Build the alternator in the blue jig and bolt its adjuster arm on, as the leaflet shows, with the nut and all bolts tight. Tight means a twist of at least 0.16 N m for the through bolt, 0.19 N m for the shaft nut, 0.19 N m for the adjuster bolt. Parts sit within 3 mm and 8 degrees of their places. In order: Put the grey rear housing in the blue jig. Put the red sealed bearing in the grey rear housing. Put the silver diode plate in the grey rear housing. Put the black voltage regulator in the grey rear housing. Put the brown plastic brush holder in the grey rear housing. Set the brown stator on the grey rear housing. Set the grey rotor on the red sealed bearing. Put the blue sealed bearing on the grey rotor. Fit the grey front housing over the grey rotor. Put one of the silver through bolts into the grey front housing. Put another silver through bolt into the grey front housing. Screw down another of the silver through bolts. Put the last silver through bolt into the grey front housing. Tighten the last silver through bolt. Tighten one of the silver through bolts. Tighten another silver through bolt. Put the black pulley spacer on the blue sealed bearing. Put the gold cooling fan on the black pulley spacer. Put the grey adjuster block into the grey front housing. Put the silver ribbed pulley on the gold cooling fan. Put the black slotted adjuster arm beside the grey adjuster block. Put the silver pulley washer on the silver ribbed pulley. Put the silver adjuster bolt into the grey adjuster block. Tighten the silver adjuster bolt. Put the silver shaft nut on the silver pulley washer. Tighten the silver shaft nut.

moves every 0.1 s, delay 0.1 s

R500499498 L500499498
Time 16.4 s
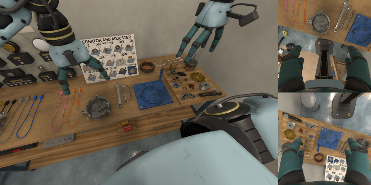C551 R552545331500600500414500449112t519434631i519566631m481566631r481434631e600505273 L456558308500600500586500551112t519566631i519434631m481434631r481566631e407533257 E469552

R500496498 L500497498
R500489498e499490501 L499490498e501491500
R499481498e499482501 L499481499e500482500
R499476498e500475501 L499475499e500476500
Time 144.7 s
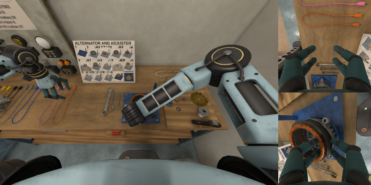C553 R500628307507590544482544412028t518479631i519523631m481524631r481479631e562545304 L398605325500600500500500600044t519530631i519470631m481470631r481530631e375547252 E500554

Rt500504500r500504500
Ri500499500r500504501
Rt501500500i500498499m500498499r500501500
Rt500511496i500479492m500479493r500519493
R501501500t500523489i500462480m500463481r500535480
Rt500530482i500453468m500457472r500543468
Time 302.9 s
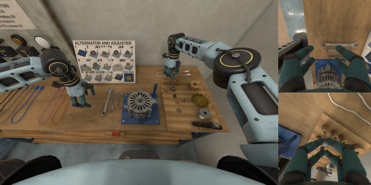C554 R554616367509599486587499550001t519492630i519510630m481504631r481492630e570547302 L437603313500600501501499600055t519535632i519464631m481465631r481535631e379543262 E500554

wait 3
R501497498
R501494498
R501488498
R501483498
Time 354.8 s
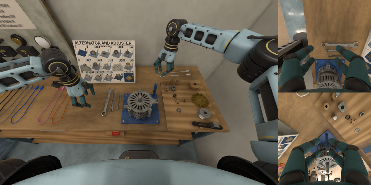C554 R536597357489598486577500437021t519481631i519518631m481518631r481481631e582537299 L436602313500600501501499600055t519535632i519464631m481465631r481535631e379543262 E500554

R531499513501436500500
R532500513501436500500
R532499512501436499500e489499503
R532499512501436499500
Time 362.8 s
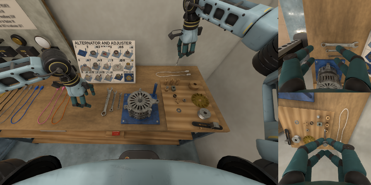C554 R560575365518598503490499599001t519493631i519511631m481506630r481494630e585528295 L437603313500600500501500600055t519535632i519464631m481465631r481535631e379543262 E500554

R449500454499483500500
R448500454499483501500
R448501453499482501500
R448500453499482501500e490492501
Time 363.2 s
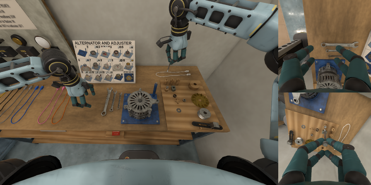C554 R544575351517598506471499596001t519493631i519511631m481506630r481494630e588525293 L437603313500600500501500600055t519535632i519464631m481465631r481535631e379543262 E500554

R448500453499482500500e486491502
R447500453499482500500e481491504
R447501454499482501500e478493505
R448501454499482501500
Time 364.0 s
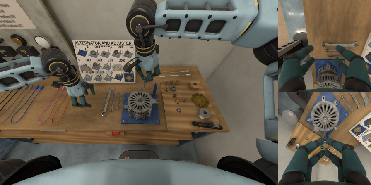C553 R509574322514598512435500576001t519493631i519511631m481506630r481494630e575520295 L437603313500600500501500600055t519535632i519464631m481465631r481535631e379543262 E500554

R459508462499485501500
R468515470500489501500
R481526481500493501500
R490535490e489511506
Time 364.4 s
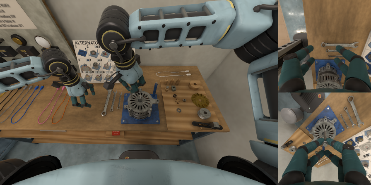C553 R495576310512598514423500564001t519492631i519510631m481506630r481494630e565519296 L437603313500600501501499600055t519535632i519464631m481465631r481535631e379543262 E500554

R497541495e493513506
R500541497
R501533498
R501523498
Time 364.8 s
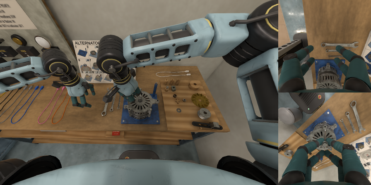C553 R492589308511598514421500561001t519492631i519510631m481506630r481494630e561523298 L437603313500600501501499600055t519535632i519464631m481465631r481535631e379543262 E500554

R501512499
hold
hold
R501500499
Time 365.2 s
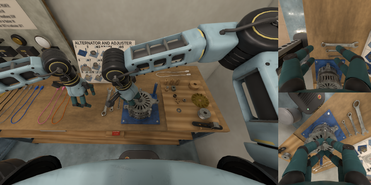C553 R492595308511598514421500561001t519492631i519510631m481506630r481494630e561526299 L437603313500600501501499600055t519535632i519464631m481465631r481535631e379543262 E500554

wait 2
R500500499500500499500
R500501499500500498500
R499501499
R499501499501500498500
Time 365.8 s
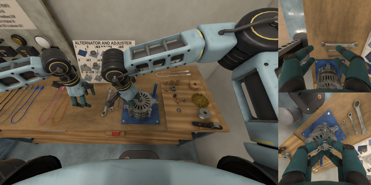C553 R491595308512598514421501561001t519492631i519510631m481506630r481494630e560526299 L437603313500600501501499600055t519535632i519464631m481465631r481535631e379543262 E500554

R500501499501500498500
hold
hold
hold
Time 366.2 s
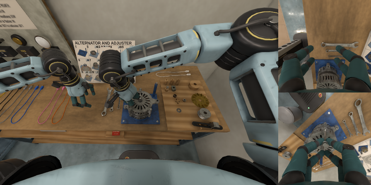C553 R491596308514598515421502561001t519492631i519510631m481506630r481494630e558526299 L437603313500600501501499600055t519535632i519464631m481465631r481535631e379543262 E500554

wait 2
R501500499
hold
R501501499
hold
R501501499
R501501499
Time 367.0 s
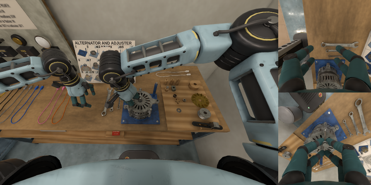C553 R491596308514598515421502561001t519492631i519510631m481506630r481494630e558526299 L437603313500600501501499600055t519535632i519464631m481465631r481535631e379543262 E500554

R501502499
R501503499
R501504499
R501504499
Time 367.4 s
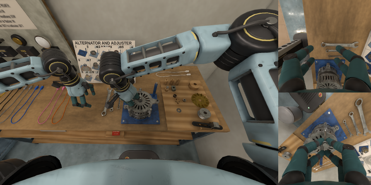C553 R491597308514598515421502561001t519492631i519510631m481506630r481494630e558527299 L437603313500600501501499600055t519535632i519464631m481465631r481535631e379543262 E500554

hold
hold
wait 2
R501502499
R501506499
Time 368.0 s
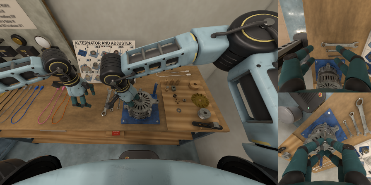C553 R491598308514598515421502561001t519492631i519510631m481506630r481494630e558527300 L437603313500600501501499600055t519535632i519464631m481465631r481535631e379543262 E500554

R501513499
R501519499
R501523499
R501523499
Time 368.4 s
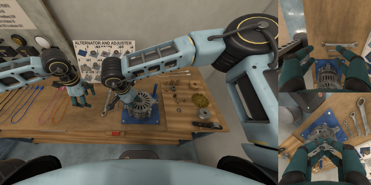C553 R491602308514598515421502561001t519492631i519510631m481506630r481494630e557529300 L437603313500600501501499600055t519535632i519464631m481465631r481535631e379543262 E500554

R502519499
R502514499
R501510499
R501508499
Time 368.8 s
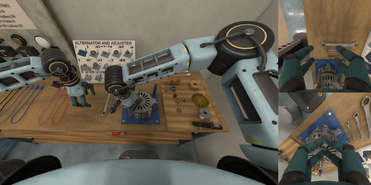C553 R491608308514598515421502561001t519492631i519510631m481506630r481494630e556532301 L437603313500600501501499600055t519535632i519464631m481465631r481535631e379543262 E500554

R501506499
R501504499
hold
hold
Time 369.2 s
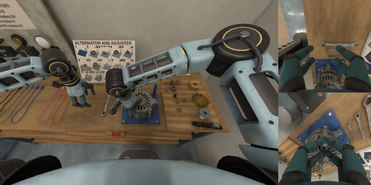C553 R491611308514598515421502561001t519492631i519510630m481506630r481494630e556533301 L437603313500600501501499600055t519535632i519464631m481465631r481535631e379543262 E500554

hold
Rt500504499i500494498m500495498r500505498
Rt500501499i500498499m500498499r500502499
Rt500499500i500501500m500501500r500499500
Rt500497500i500503500m500503500r500497500
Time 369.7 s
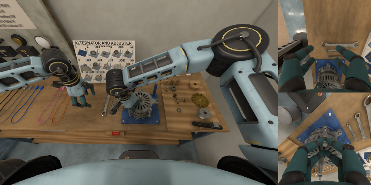C553 R491611308514598515421502561002t519492631i519510631m481506630r481494631e556533301 L437603313500600501501499600055t519535632i519464631m481465631r481535631e379543262 E500554

Rt500495500i500505500m500505500r500495500
Rt500492500i500508500m500508500r500492500
Rt500494500i500506500
Rm500505500r500494500
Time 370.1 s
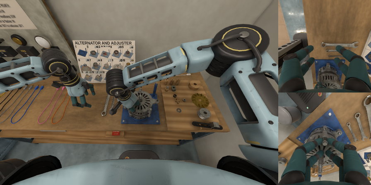C553 R491611308514598515421502561012t519487631i519515631m481511630r481489631e556533301 L437603313500600501501499600055t519535632i519464631m481465631r481535631e379543262 E500554

Ri500499500
Rm500502500
hold
R501500499499500501500
R501500499499500502500
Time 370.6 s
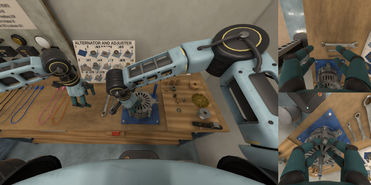C553 R491611308514598515421502561017t519483631i519517631m481516631r481483631e556533301 L437603313500600501501499600055t519535632i519464631m481465631r481535631e379543262 E500554

R501500500499499503500
R502499500499499503500
R502499500
hold
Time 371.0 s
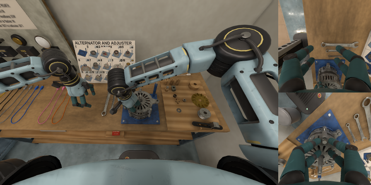C553 R491611308511598514421501561017t519483631i519516631m481517631r481483631e558533301 L437603313500600501501499600055t519535632i519464631m481465631r481535631e379543262 E500554

hold
hold
R502500498
hold
R503500497
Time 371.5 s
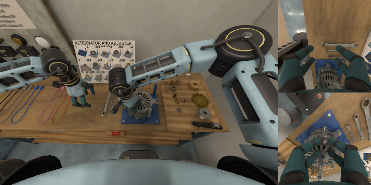C553 R491611308511599513420500561017t519483631i519516631m481517631r481483631e558534302 L437603313500600501501499600055t519535632i519464631m481465631r481535631e379543262 E500554

hold
hold
hold
R500499500
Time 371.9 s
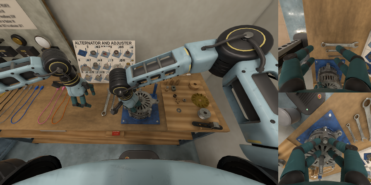C553 R492611308511599513420500561017t519483631i519517631m481517631r481483631e559533301 L437603313500600501501499600055t519535632i519464631m481465631r481535631e379543262 E500554

hold
R499499501
hold
hold
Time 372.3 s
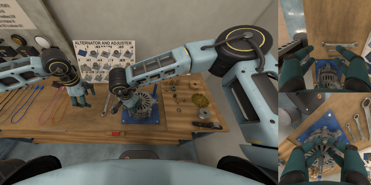C553 R491611308511599513421500561017t519483631i519517631m481517631r481483631e558534301 L437603313500600501501499600055t519535632i519464631m481465631r481535631e379543262 E500554

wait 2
R501499499
R501498499
R501497499
R501497499
hold
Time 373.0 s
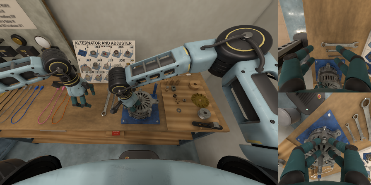C553 R491611308511599513421500561017t519483631i519517631m481517631r481483631e558533301 L437603313500600501501499600055t519535632i519464631m481465631r481535631e379543262 E500554

hold
hold
Rt500504500i500496500m500496500r500504500
hold
Rt500504500i500496500
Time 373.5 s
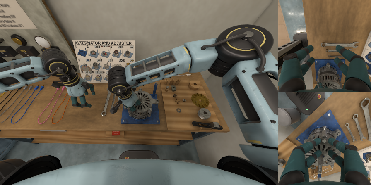C553 R491610308511599513421500561014t519485631i519515631m481515631r481485631e558533301 L437603313500600501501499600055t519535632i519464631m481465631r481535631e379543262 E500554

Rt500505500i500495500m500496500r500504500
Rt500499500i500500501m500496500r500504500
Rt500499500
Ri500501499m500496500r500504500
Ri500500499m500496500r500504500
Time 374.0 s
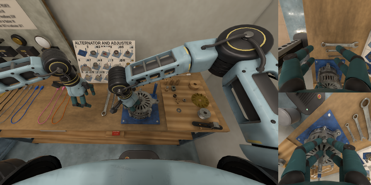C553 R491610308511599513421500561012t519486631i519514632m481510631r481490631e558533301 L437603313500600501501499600055t519535632i519464631m481465631r481535631e379543262 E500554

Rr500504500
Rm500496501r500504501
Rt500503499i500496499m500498499r500502499
Rt500506498i500491497m500493497r500507497
Rt500508497i500488495m500490494r500510494
Rt500505498i500493497m500494496r500506496
R501500498i500493498m500494497r500507497
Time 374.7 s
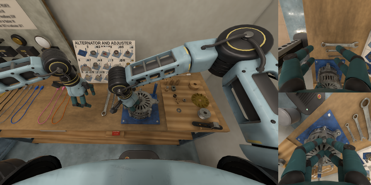C553 R491610308511599513420500561006t519488630i519511630m481506630r481494630e558533301 L437603313500600501501499600055t519535632i519464631m481465631r481535631e379543262 E500554

Rt500504499
R501501497
hold
hold
R501501499m500493497
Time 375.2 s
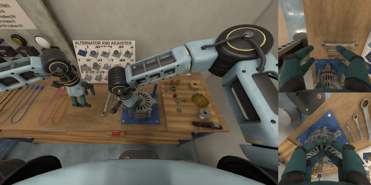C553 R491610308511599513420500561005t519489630i519510630m481506630r481494630e558533301 L437603313500600501501499600055t519535632i519464631m481465631r481535631e379543262 E500554

R501502499
R502502500
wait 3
R503502499500512500500
R505502498500526500500
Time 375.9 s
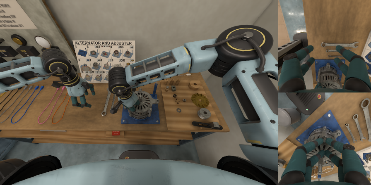C553 R491611308511599513420500561005t519489630i519510630m481506630r481494630e559533302 L437603313500600501501499600055t519535632i519464631m481465631r481535631e379543263 E500554

R506502495500545500500
R507501492500560500500t500504498i500492496m500492496r500508496e494498499
R506501490501569500500t500505498i500491496m500490496r500509496
R504501489501574499500
